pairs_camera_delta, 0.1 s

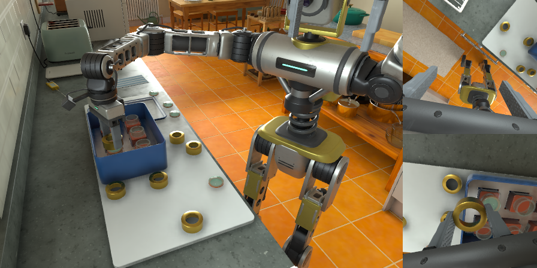R -243 15 821, 1 84 54, -67 -40 63, 51. L 207 -161 491, 1 84 55, -74 -36 56, 110. Base. Camera 615, -1 -84 -54

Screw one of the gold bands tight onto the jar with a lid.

R: position x=-12 y=-18 z=+33 rotation rx=+0.5 ry=-3.8 rz=-2.5 grip=-10 | L: position x=+0 y=+0 z=+0
